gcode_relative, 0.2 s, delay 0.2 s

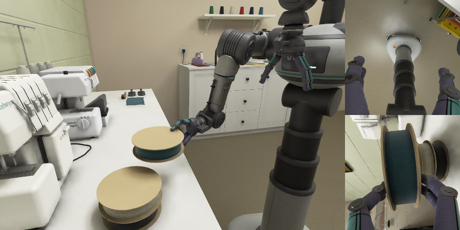R 447 -151 121, 99 10 -7, -7 0 -100, 29, tips 0 -20 96, 8 20 97, -8 20 97. L 274 34 274, 0 0 -100, 0 -100 0, 83, tips 0 50 96, 8 -49 97, -8 -49 97. Camera 726 242 354, -54 -77 -34, -82 58 -2

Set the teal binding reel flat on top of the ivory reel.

T1 G91 G1 X24.8 Y8.7 Z-0.3 A-0.1 B-0.1 C3.9 S13.9
